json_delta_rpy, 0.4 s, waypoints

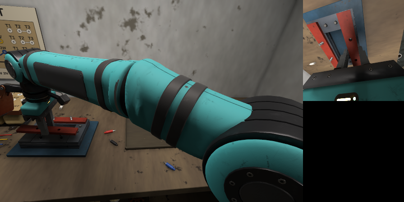R 445 785 95, 4 6 -100, -98 -17 -5, 30. Camera 53 405 465, 87 6 -48, 11 -99 7

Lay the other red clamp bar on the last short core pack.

{"arm": {"position": {"x": -1.2, "y": -1.4, "z": -21.5}, "grip": 0.00}}
